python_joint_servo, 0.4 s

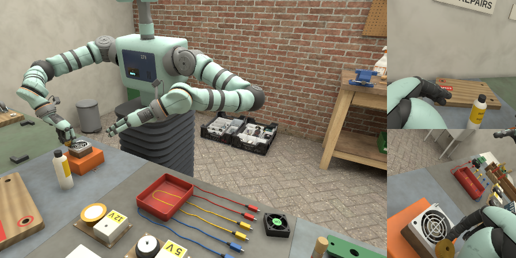R joints 72 39 -64 86 119 -72 -22, 480 -18 102, 0 -2 -100, -10 100 -2, 17, tips 13 20 104, 15 62 106, 6 38 52. L joints 11 74 -4 124 103 -45 63, 435 228 219, 0 -82 -58, -100 0 0, 81, tips 13 10 103, 18 -89 104, 3 -89 105. Torso joints 283. Base. Camera 889 740 544, -78 -44 -45, -50 86 3
right.servo_j([1.255, 0.679, -1.122, 1.507, 2.081, -1.260, -0.387])
right.gripper.move(0.017)
right.move_thumb(0.013, 0.020, 0.104)
right.move_index(0.015, 0.062, 0.106)
right.move_middle(0.006, 0.038, 0.052)
left.servo_j([0.192, 1.291, -0.077, 2.159, 1.797, -0.780, 1.098])
left.gripper.move(0.081)
left.move_thumb(0.013, 0.010, 0.103)
left.move_index(0.018, -0.089, 0.104)
left.move_middle(0.003, -0.089, 0.105)
torso.move(0.283)
base.move(0.000, 0.000, 0.000)

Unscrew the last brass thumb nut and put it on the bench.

right.servo_j([1.286, 0.768, -1.252, 1.865, 1.278, -1.170, 1.033])
right.gripper.move(0.018)
right.move_thumb(0.013, 0.018, 0.104)
right.move_index(0.013, 0.061, 0.106)
right.move_middle(0.006, 0.038, 0.059)
left.servo_j([0.194, 1.291, -0.079, 2.157, 1.798, -0.781, 1.098])
